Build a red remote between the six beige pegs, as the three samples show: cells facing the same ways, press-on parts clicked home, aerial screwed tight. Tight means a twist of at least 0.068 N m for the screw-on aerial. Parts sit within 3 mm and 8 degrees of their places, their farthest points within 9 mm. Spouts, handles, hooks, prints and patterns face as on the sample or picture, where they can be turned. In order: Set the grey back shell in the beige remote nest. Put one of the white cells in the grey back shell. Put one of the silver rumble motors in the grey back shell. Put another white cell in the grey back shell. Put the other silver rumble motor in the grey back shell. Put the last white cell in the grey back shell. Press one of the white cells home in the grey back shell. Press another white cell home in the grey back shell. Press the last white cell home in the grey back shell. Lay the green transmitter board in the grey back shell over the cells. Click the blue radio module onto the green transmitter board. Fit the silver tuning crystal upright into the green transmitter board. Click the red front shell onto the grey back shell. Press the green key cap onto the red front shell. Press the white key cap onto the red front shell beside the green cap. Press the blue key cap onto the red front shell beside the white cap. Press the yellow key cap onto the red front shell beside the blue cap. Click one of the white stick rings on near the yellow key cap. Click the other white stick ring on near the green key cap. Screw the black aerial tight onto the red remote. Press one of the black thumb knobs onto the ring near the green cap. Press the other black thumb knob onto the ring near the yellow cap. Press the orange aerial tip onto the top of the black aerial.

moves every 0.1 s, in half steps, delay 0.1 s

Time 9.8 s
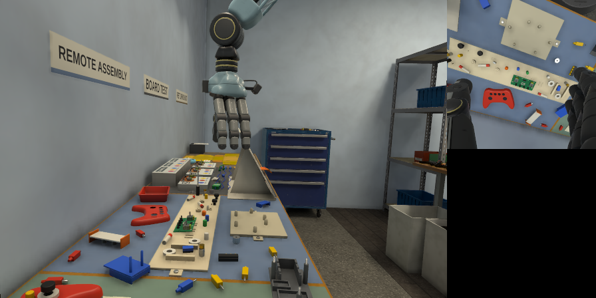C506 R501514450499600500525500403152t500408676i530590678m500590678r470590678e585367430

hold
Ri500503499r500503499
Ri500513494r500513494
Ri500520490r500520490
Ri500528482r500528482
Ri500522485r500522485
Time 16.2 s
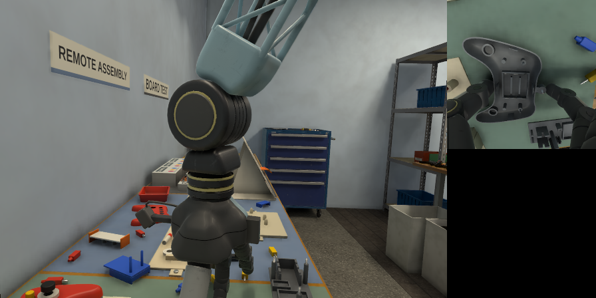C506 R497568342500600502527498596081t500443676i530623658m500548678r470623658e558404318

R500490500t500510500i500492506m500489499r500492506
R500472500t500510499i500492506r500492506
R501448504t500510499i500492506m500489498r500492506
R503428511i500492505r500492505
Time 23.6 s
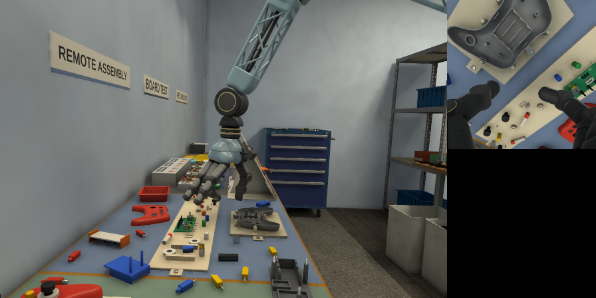C506 R503559464497600498429497430053t500457669i530624657m500534661r470621660e566394442

R468500530498442501500t500509491m500501500
R470500531499442502500t500502503i500498502m500497499r500502498
R471500529499442502500t500494506i500501500m500500499r500504497
R469502526498442499500t500497500m500498499
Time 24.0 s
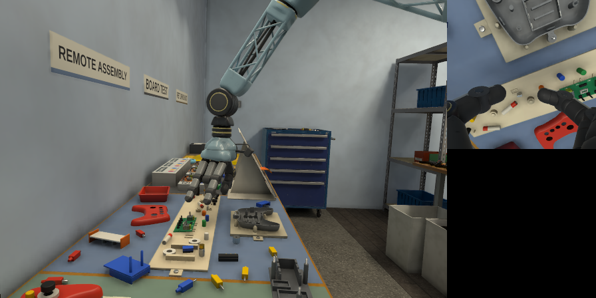C506 R497559469498600497459496409045t500464662i530624658m500533661r470621661e568399449

R468502532498444499500t500501495
R465502533500442500500t500504494
R465502533499444502500t500500499
R463504535500446500500t500501500i500499501m500495499r500498502
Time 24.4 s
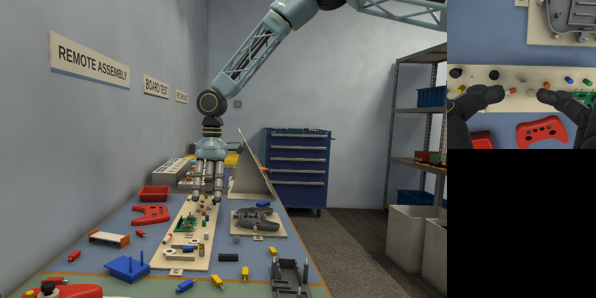C506 R490559477500600495504495400045t500464659i530624658m500532660r470625657e570409459

R465510533500452500500t500501499i500501499m500499500r500501500
R469516526500462500500t500501500i500501499m500499500r500499500
R482522520500478500500t500503498i500499501m500497499r500498501
R491524510t500501499i500501499m500501500r500500499
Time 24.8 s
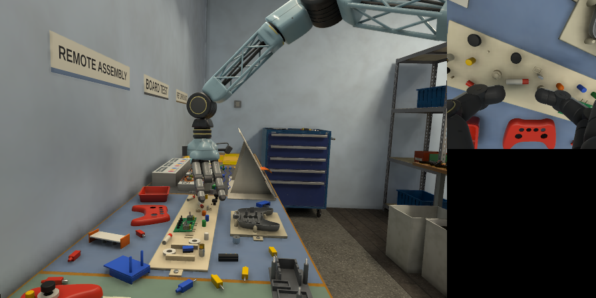C506 R484562482502600495530495405042t500464658i530623658m500530660r470623659e569417463

R497520503499498502500t500499500i500501499m500499500r500503497
Rt500501500i500502498m500503501r500503497
hold
hold
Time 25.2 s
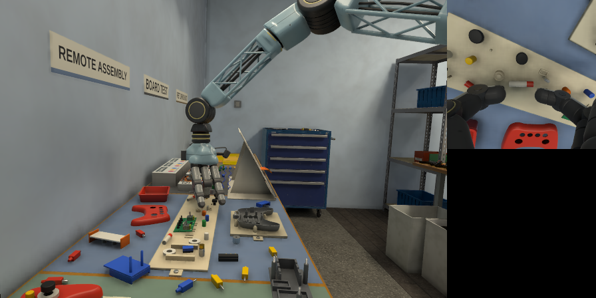C506 R483565483501600495533494406041t500465658i530623659m500530660r470618663e568421464

Ri500503497r500503497
R499504498r500504496
R499514496502502499500r500505496
R499522496
R499524496
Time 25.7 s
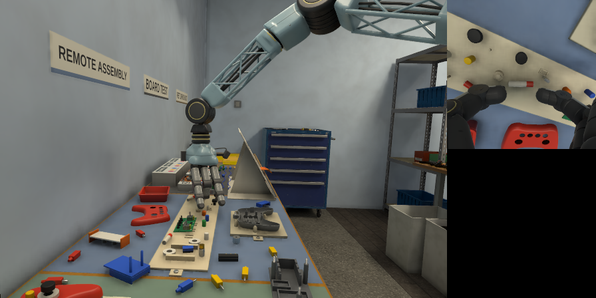C506 R483566483502600495532495405042t500466658i530622659m500532660r470616664e567422464

R501520498r500505496
R501516498r500504496
R500510500
Rr500504496
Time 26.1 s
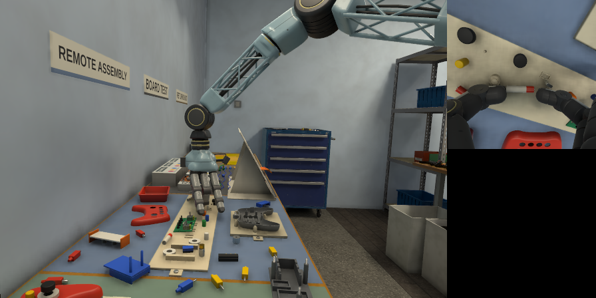C506 R483570482502600496532495405042t500466658i530622659m500532660r470621660e566425463

R500500500
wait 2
R500500500t500504501i500502498m500496500r500504497
Rt500505500m500495500
Rt500505500m500495500
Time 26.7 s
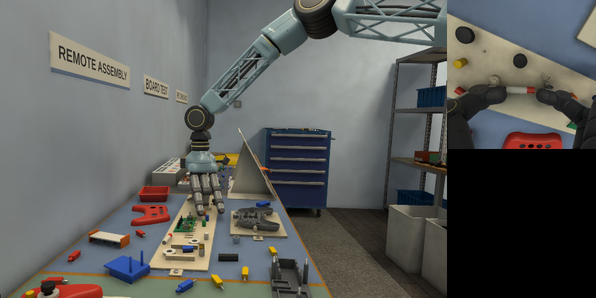C506 R483571482502600496532495405040t500467658i530622659m500531660r470622660e566425463

Rt500500499m500499499
Rt500501499i500501499m500496498r500497503
Rt500502499i500497502m500495498r500493506
R500492500i500495504r500493506
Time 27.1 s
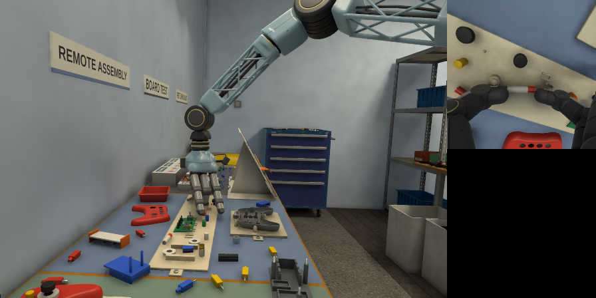C506 R483571482502600496532495405036t500469657i530621661m500529660r470623658e566425463

R500478500i500496504r500493506
R508464494500508500500t500503499i500498502r500492506
R519458485500520500500t500502499m500497499r500494504
R532464476498542499500r500499501
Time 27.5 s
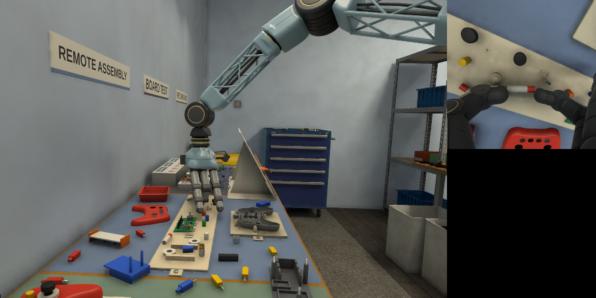C506 R484567482502600496530495405036t500469658i530614666m500528660r470616665e567422463

R538474470498566499500r500499501
R543486467498584499500t500503499m500496499r500498501
R541492466498590499500i500499500r500499500
R538496471498592499500i500498501m500495499r500499500
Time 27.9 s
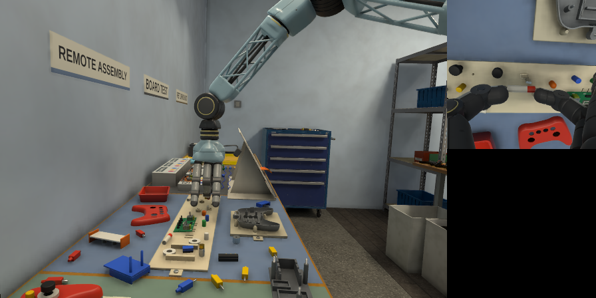C506 R491562476499600495488494401036t500469658i530613666m500528660r470612667e569409458

R535498473498592499500t500504499i500495503m500494498r500494503
R535498473500590500500i500492505r500492505
R533498474499590502500i500492505r500492505
R533498474499590502500i500492505r500492505
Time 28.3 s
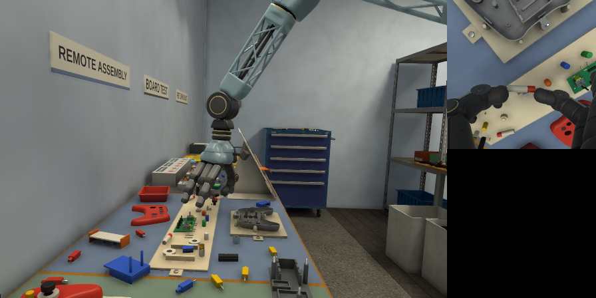C506 R498561470495600495430493429036t500469658i530609669m500528660r470607670e567400449

R532498476500590500500i500494503r500493504
R531496474500590500500
R529498473500590500500i500497502
R530498476500590500500t500504498i500496502r500498501
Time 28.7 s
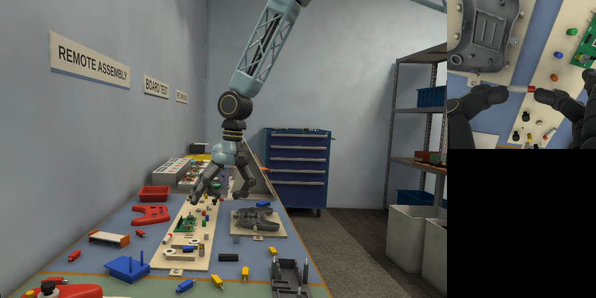C506 R504561465492600499401492486035t500469658i530600674m500528660r470599675e564393438

R530498476500590500500
R533498474502590501500i500499500
R533498472502590501500i500499500r500499500
R532498470502592501500
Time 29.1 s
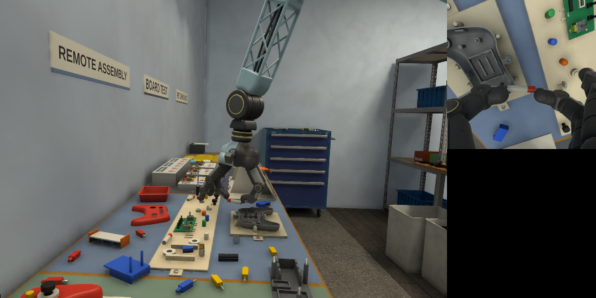C506 R511560460492600504413491549035t500469658i530597676m500528660r470597676e559389425

R534498470502592501500i500497501r500499500
R536498469502590499500r500498500
R541500466501588498500
R539506468502576499500e473508421
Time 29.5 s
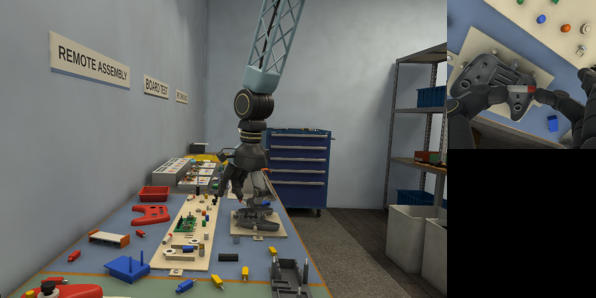C506 R518560454496600509462490592035t500469658i530595676m500528660r470595676e554388409

R533514474502554499500e477512443
R520514481501530498500e484512468
R509508492500512500500e493506488
Re497502495
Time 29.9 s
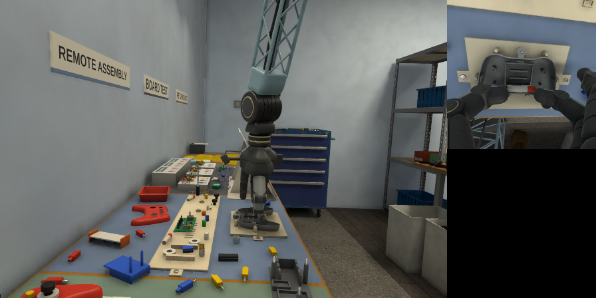C506 R525562449500599510502490599035t500469658i530594676m500528660r470594676e550389398

Ri500501500r500501500
Rt500502499i500505498m500496499r500505498
R500504500i500509495m500497499r500509496
R500510500i500511494r500511495
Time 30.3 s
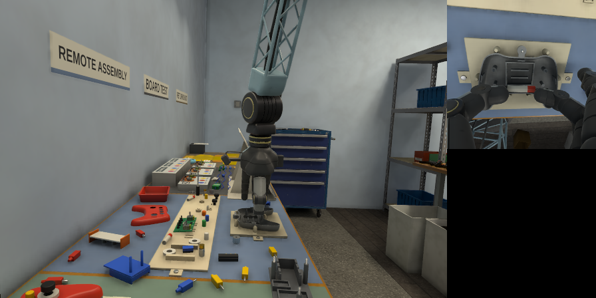C506 R525562449500599510504490599036t500469658i530597675m500529660r470597675e550390397

R501516498i500510495r500510495
R502516501
R502514501i500504498r500504497
R500512500
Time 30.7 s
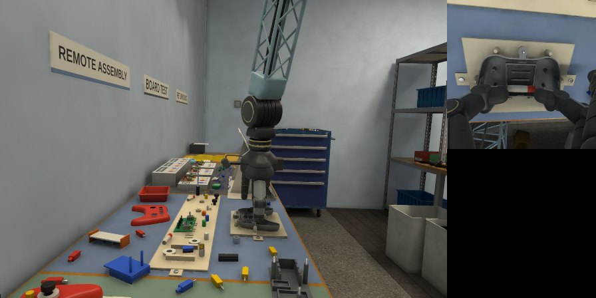C506 R525565449500599510504490599036t500469658i530608670m500529660r470607670e549391398

R499510498i500502498
R498508499
R500506500
R501504498498500499500
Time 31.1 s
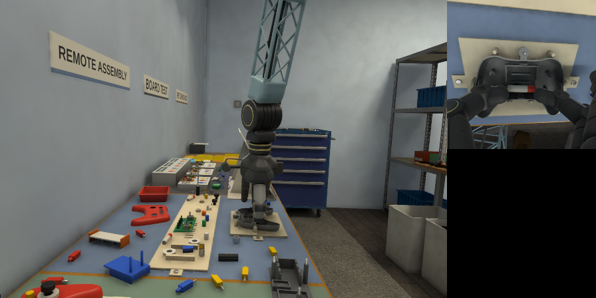C506 R525567449500599510504490599036t500469658i530610668m500529660r470609668e548393400

R501502498496500499500
R501500498496500501500
R500500500496500501500
R500500500t500503499i500498501m500495498r500499501
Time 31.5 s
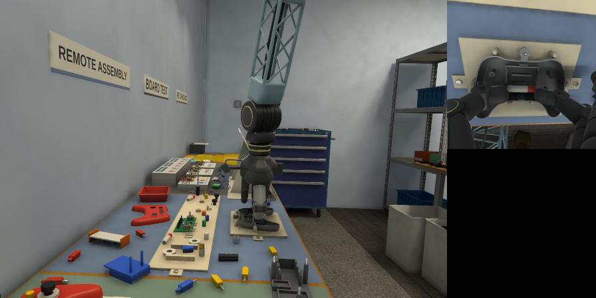C506 R525568448500600508503492600036t500469658i530611667m500529660r470609668e548393402

Rt500502499i500497502m500496498
Ri500499501
Rr500501500
Rt500501500m500498500r500501500
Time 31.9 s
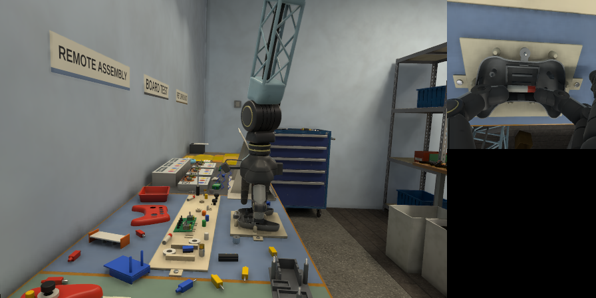C506 R525568448500600507503493600036t500469658i530609669m500529660r470609669e548393403

Rt500501500m500500501
Rt500499500m500501500r500499500
hold
Rt500498500m500502500
